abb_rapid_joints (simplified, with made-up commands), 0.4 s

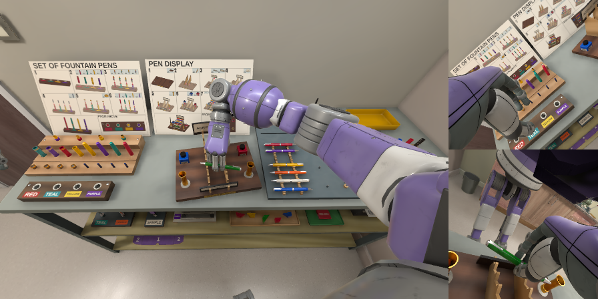R joints 71 28 -65 62 103 -106 -115, 417 -136 114, -13 9 -99, -84 52 15, 8, tips 15 35 125, 24 58 125, 6 58 126, -10 41 60. L joints 96 80 -84 98 98 -54 -15, 472 366 267, 0 0 -100, -86 50 0, 28, tips 15 -25 124, 24 -68 125, 6 -68 125, -10 -40 66. Torso joints 518. Base. Head -21 50. Camera 101 -28 590, 60 -23 -77, -36 -93 0
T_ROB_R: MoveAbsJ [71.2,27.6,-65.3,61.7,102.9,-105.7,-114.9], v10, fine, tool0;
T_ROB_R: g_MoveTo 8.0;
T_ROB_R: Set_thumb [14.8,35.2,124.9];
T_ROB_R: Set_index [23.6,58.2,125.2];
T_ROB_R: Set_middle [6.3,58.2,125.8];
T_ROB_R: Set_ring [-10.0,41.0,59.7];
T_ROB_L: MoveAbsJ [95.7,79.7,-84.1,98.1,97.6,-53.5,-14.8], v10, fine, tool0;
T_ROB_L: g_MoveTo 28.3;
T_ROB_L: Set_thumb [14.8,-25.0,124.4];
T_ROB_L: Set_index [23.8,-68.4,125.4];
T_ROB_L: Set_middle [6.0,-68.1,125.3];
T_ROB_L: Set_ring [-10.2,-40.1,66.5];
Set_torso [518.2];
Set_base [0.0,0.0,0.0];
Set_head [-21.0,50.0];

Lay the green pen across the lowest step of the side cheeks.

T_ROB_R: MoveAbsJ [75.1,19.5,-79.7,53.3,101.4,-108.0,-133.2], v150, fine, tool0;
T_ROB_R: g_MoveTo 0.0;
T_ROB_R: Set_thumb [15.5,43.6,122.3];
T_ROB_R: Set_index [23.1,55.0,124.5];
T_ROB_R: Set_middle [6.0,54.5,124.3];
T_ROB_R: Set_ring [-10.0,41.5,59.2];
T_ROB_L: MoveAbsJ [95.5,79.6,-84.2,97.9,97.6,-53.3,-14.9], v10, fine, tool0;
T_ROB_L: Set_thumb [14.9,-24.9,124.4];
T_ROB_L: Set_index [23.8,-68.3,124.6];
T_ROB_L: Set_middle [6.0,-68.2,125.4];
T_ROB_L: Set_ring [-10.2,-40.1,66.6];
Set_torso [519.1];
Set_head [-21.0,49.9];
